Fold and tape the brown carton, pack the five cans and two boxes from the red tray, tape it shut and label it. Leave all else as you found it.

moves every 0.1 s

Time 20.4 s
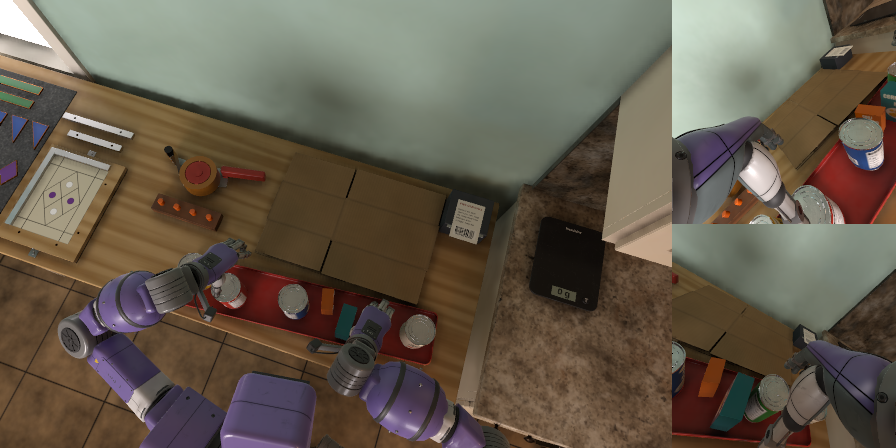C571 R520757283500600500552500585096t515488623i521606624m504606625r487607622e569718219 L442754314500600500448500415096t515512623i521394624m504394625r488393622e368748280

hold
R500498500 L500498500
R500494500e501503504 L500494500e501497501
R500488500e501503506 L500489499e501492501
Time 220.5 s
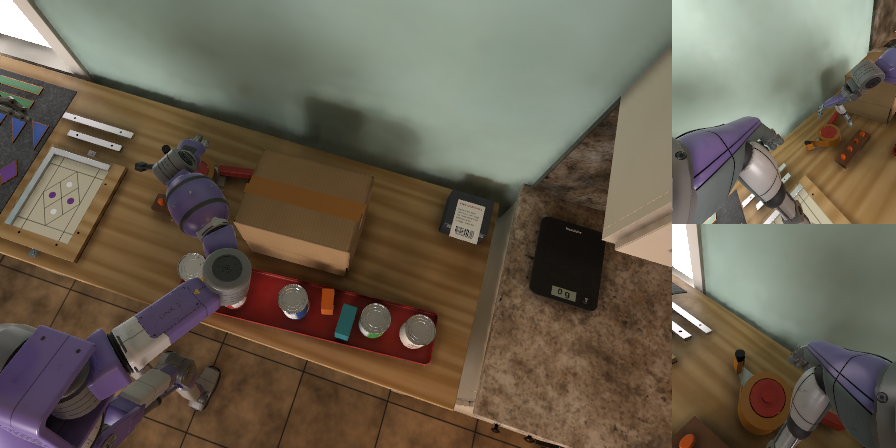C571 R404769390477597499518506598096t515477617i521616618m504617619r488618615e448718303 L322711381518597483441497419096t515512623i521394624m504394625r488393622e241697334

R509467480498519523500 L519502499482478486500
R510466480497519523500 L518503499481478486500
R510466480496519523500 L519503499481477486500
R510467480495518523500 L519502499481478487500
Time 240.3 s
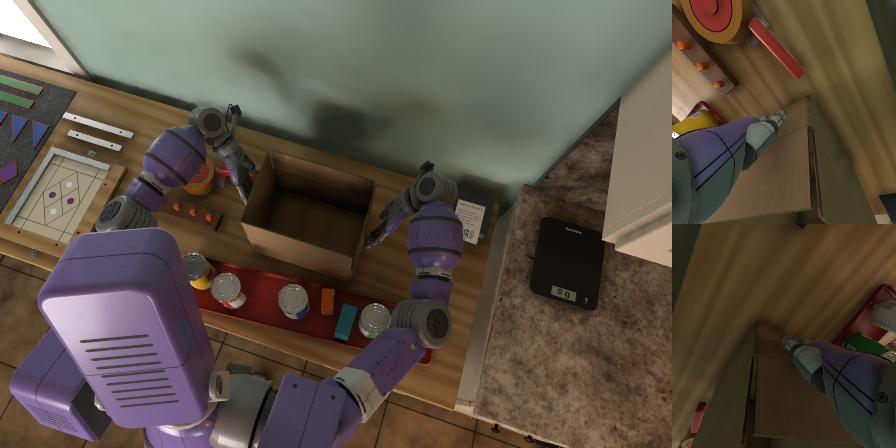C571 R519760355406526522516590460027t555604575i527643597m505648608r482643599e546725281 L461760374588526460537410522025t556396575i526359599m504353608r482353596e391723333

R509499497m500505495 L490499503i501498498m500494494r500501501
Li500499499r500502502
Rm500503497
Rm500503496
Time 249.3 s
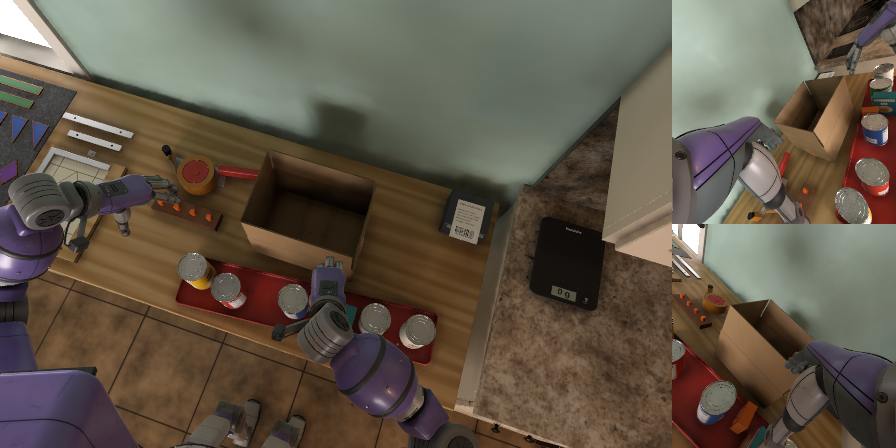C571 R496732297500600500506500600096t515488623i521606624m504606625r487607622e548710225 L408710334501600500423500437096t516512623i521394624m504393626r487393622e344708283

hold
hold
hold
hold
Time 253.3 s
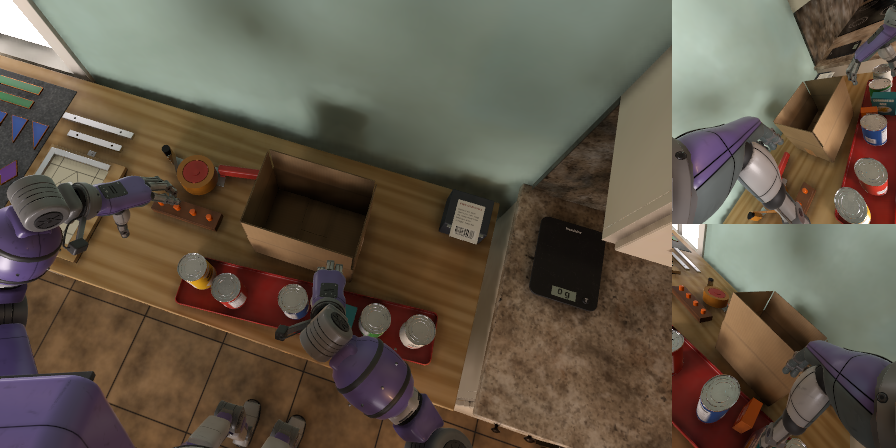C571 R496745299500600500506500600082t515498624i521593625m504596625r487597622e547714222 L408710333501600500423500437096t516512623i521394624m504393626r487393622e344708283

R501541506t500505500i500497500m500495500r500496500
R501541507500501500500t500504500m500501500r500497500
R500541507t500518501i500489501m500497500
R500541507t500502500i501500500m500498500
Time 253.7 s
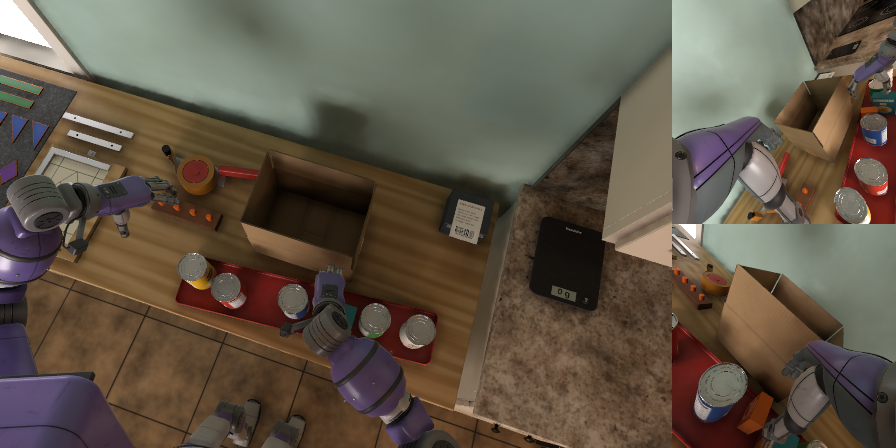C571 R496762302500600500507500600067t515508625i521587626m504592625r487593622e544721220 L408710333501600500423500437096t516512623i521394624m504393626r487393622e344708283

R501540506t500510500i500495500m500495500e493512497
R501538506t500493499i500505499m500501500
R501536505m500501500
R501532503
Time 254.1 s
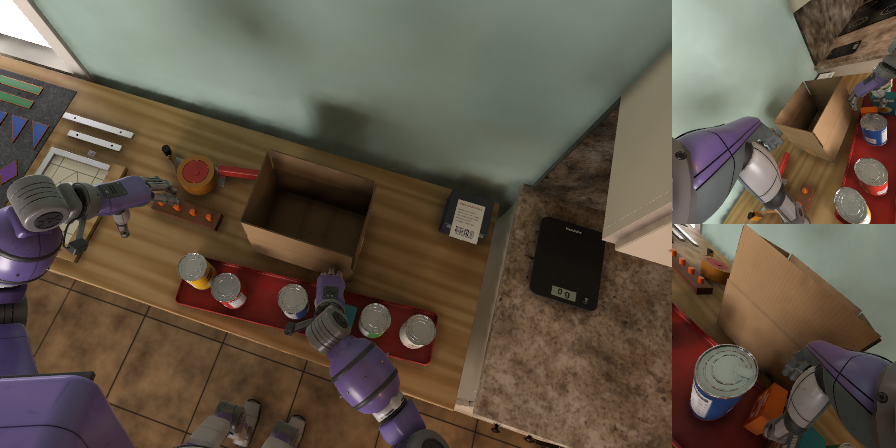C571 R497778304500600500507500600073t515504625i521591625m504592625r487592622e541727219 L408710333501600500423500437096t516512623i521394624m504393626r487393622e344708283

R500528502
R500523501
R500513500
hold
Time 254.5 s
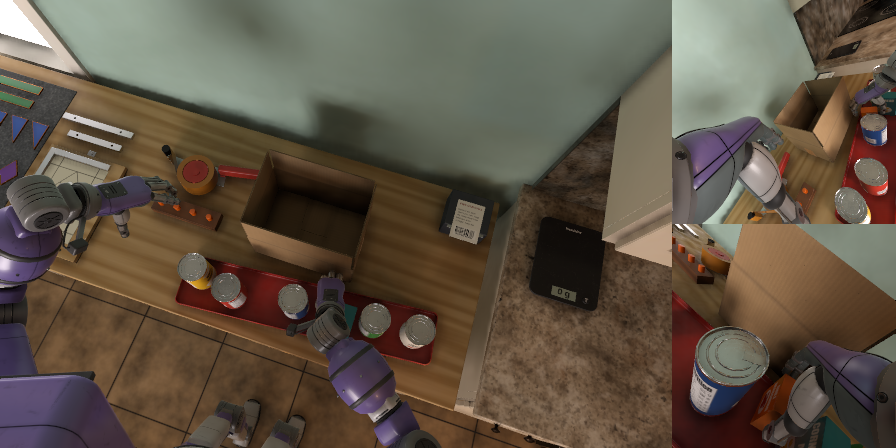C571 R497786304500600500507500600075t515502624i521592625m504592625r487592622e538730218 L408710333501600500423500437096t516512623i521394624m504393626r487393622e344708283

R500500500
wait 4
Rt500504500i500495500m500496500r500497500
Rt500509500i500490500m500491500r500491500
Rt500512500i500487500m500488500r500488500
Rt500511500i500488500m500488500r500488500
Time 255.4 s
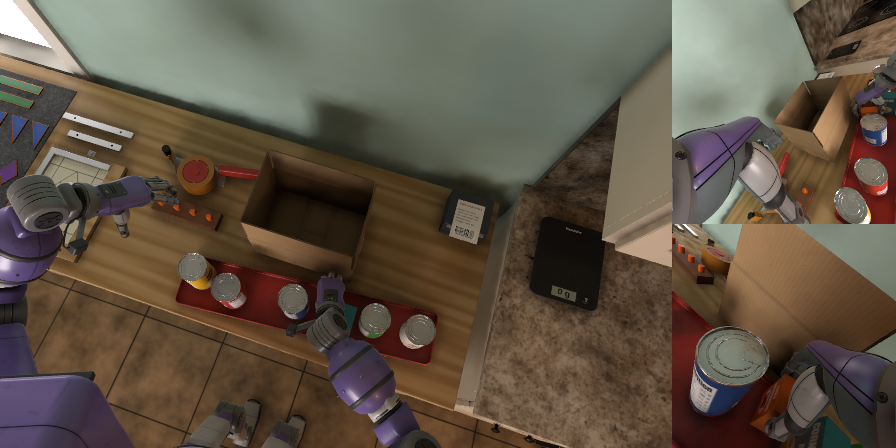C571 R497786304500600500507500600058t515510624i521582625m504584625r487584622e538730218 L408710333501600500423500437096t516512623i521394624m504393626r487393622e344708283

Rt500509500i500495500m500495500r500495500
Rt500499500i500499500m500499500r500495500
Rt500505500i500498500r500496500
Rt500510499i500494499m500497499
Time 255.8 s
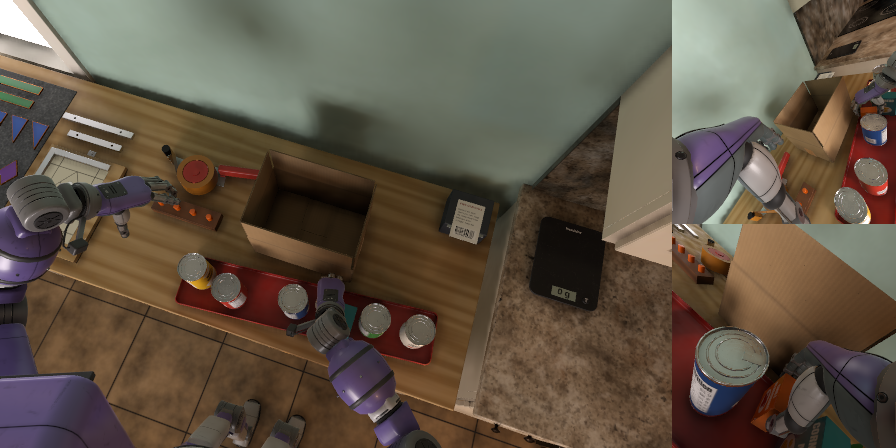C571 R497786304500600500507500600053t515512625i521579625m504580626r487576622e538730218 L408710333501600500423500437096t516512623i521394624m504393626r487393622e344708283

Rt501515498i500492499m500496499
Rt501513498
Rt501515498i500490499m500494499r500497500
Rt501514498
hold
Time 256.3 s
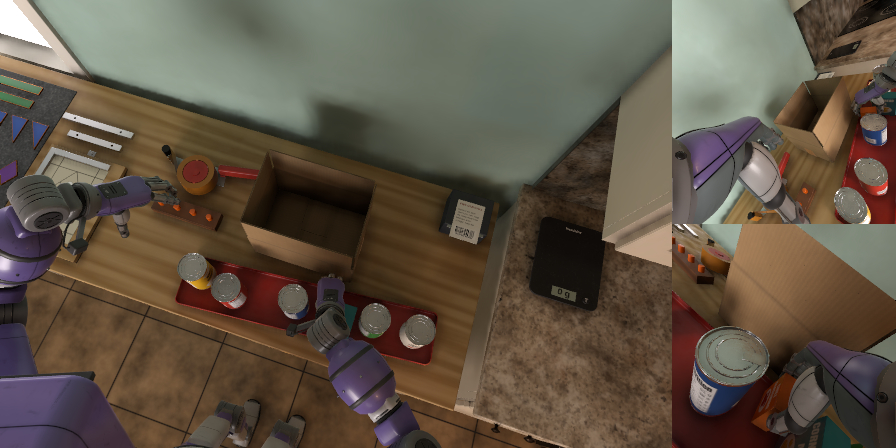C571 R497786304500600500507500600050t515514624i521578625m504579625r487573622e538730218 L408710333501600500423500437096t516512623i521394624m504393626r487393622e344708283

Rm500494499
hold
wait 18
R500490500
R500481500
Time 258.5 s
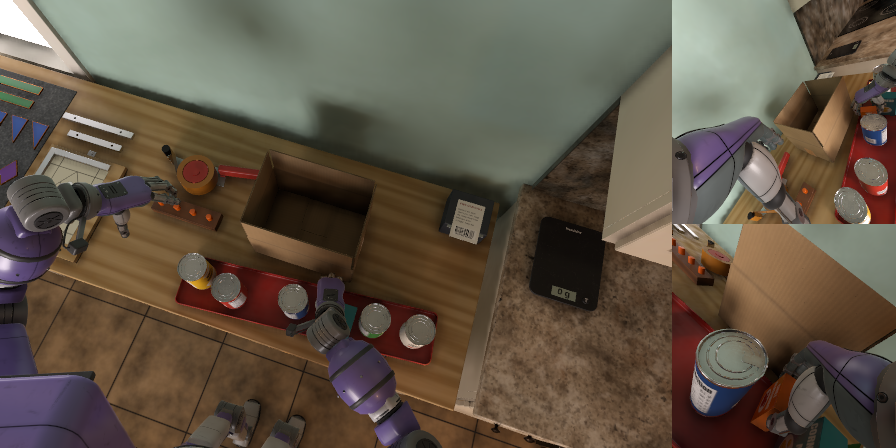C571 R497783304500600500507500600050t515514624i521578625m504579625r487572622e539730218 L408710333501600500423500437096t516512623i521394624m504393626r487393622e344708283

R500475500
R500477500
R500485500
hold
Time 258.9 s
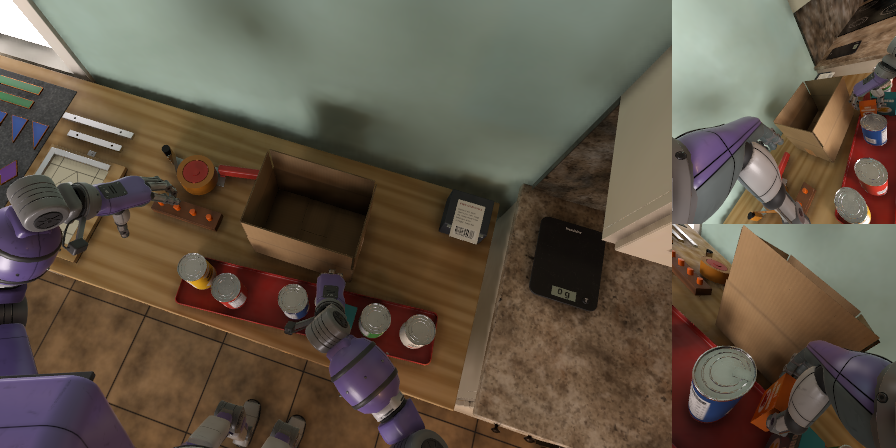C571 R497776304500600500507500600050t515514624i521578625m504579625r487572622e541727219 L408710333501600500423500437096t516512623i521394624m504393626r487393622e344708283

hold
hold
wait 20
Re505491505
Re510480509
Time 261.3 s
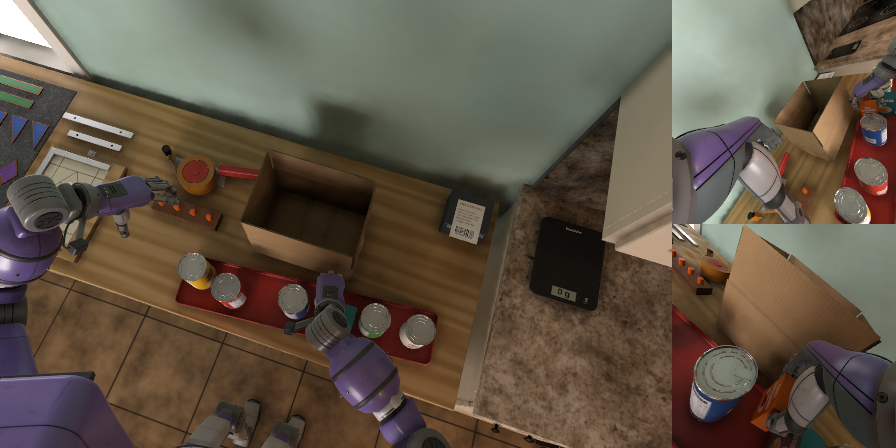C571 R497776304500600500507500600050t515514624i521578625m504579625r487572622e541726219 L408710333501600500423500437096t516512623i521394624m504393626r487393622e344708283

Re513473512
Re512471513
R500500500e510472514
Re508472514
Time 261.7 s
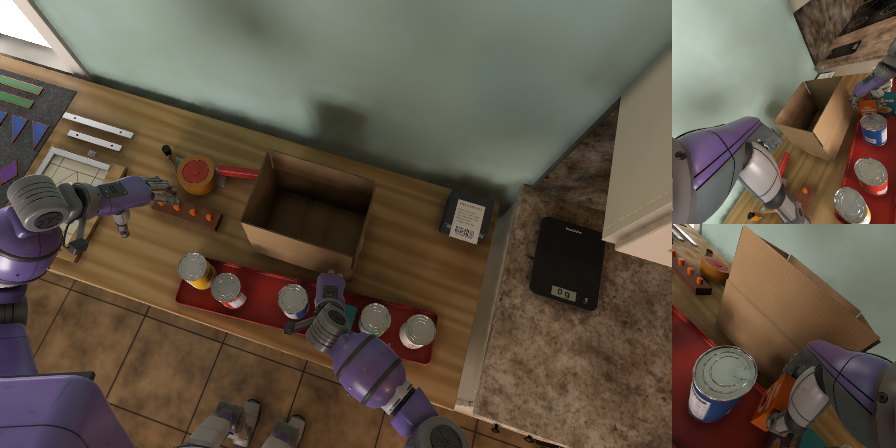C571 R497776304500600500507500600050t515514624i521578625m504579625r487572622e546715224 L408710333501600500423500437096t516512623i521394624m504393626r487393622e344708283

Re506472514
Re504472514
Re502472515
Re501473515
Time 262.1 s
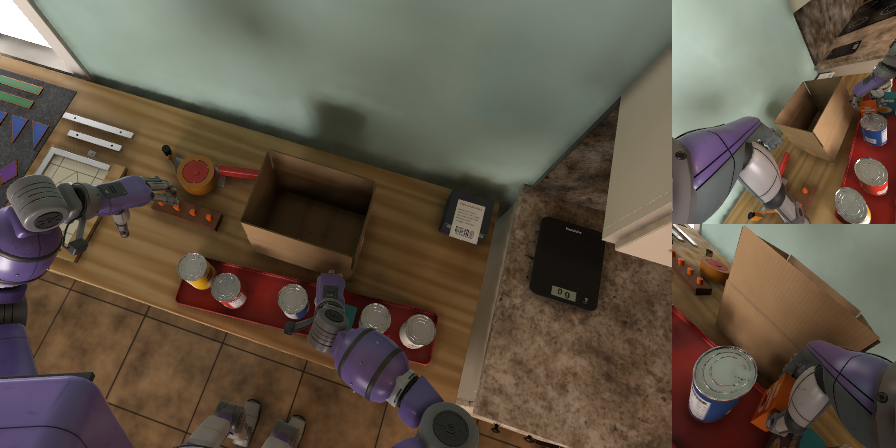C571 R497776304500600500507500600050t515514624i521578625m504579625r487572622e548703230 L408710333501600500423500437096t516512623i521394624m504393626r487393622e344708283

Re499472516
Re497472516
Re495471517
Re495478514
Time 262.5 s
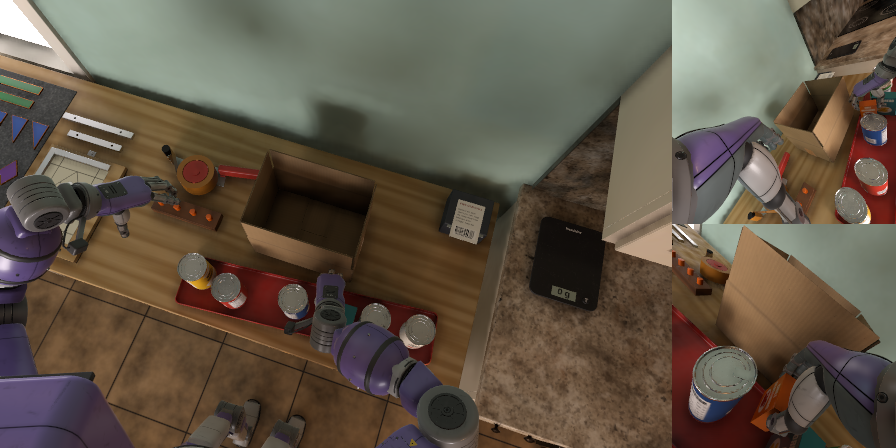C571 R497776304500600500507500600050t515514624i521578625m504579625r487572622e547692237 L408710333501600500423500437096t516512623i521394624m504393626r487393622e344708283

hold
hold
hold
hold
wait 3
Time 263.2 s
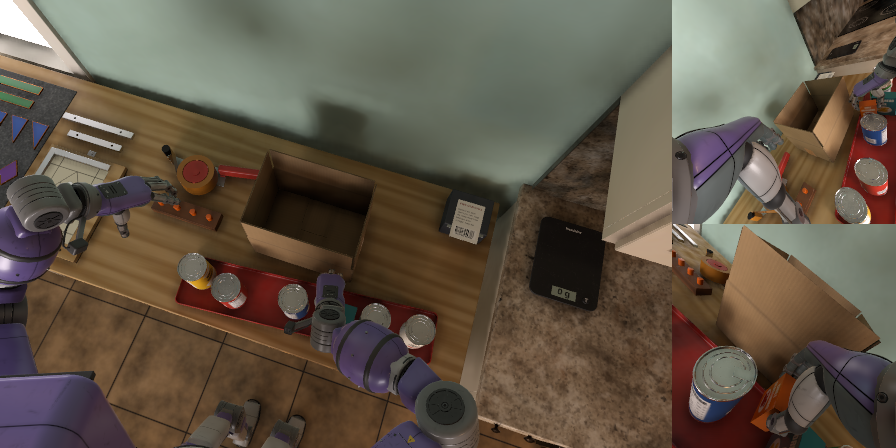C571 R497776304500600500507500600050t515514624i521578625m504579625r487572622e546689239 L408710333501600500423500437096t516512623i521394624m504393626r487393622e344708283

R497481496497490499500
R494463493494480498500
R491453496494474498500e503458495 L500500500
R487456500494474499500e498462498
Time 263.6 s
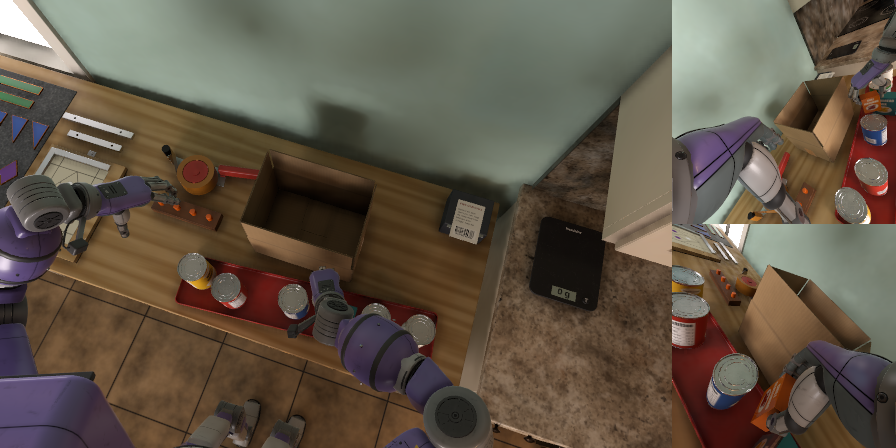C571 R494761302503600494479507598050t515514624i521578625m504579625r487572622e548678237 L408710333501600500423500437096t516512623i521394624m504393626r487393622e344708283

R484455506495474500500e495469501
R482455512497473500500e492473506 L501501501
R481457517498473501500e489478511
R481457522499473501500e488486514
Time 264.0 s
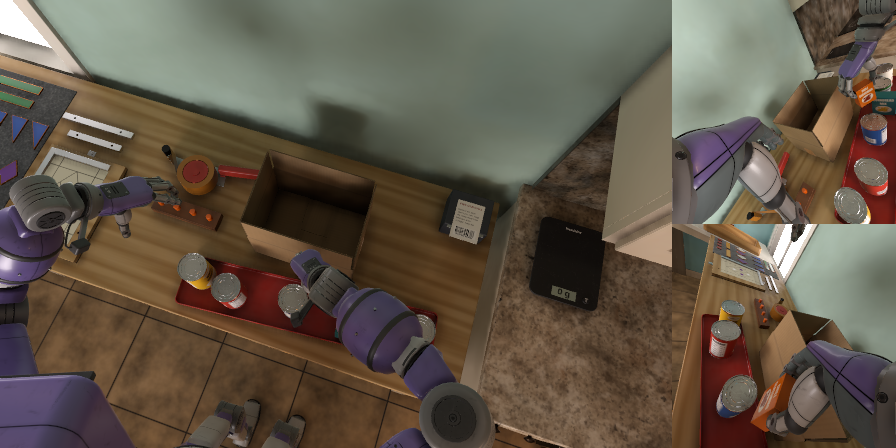C571 R487743308506599491445511583050t515514624i521578625m504579625r487572622e544666239 L409711333501600500423500437096t516512623i521394624m504393626r487393622e344709283

R482457525500474502500
R482461527500474503500 L500501500
R483462531501474503500
R484463534503473504500 L500501500500500501500
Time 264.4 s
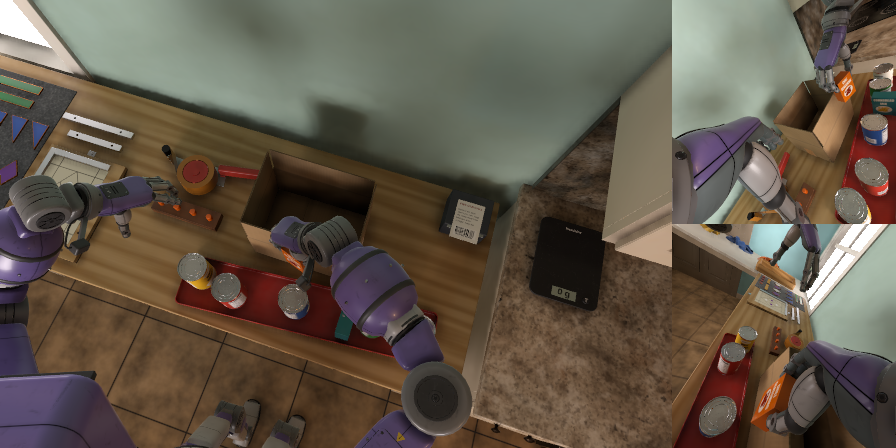C571 R480726320505600494418507556050t515514624i521578625m504579625r487572622e538667248 L409711333500600500423500437096t516512623i521394624m504393626r487393622e344709283

R487465535504474505500
R490469534504477505500
R494481522503485503500
R498493509
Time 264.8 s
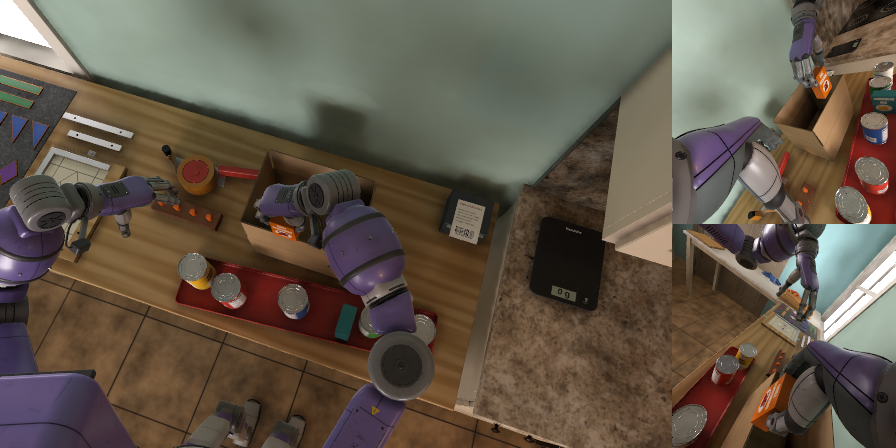C571 R475716332500600499405500531049t515514624i521578625m504579625r487572622e526671259 L408711333500600500423500437096t516512623i521394624m504393626r487393622e344709283

L501500500
L501500500
hold
hold
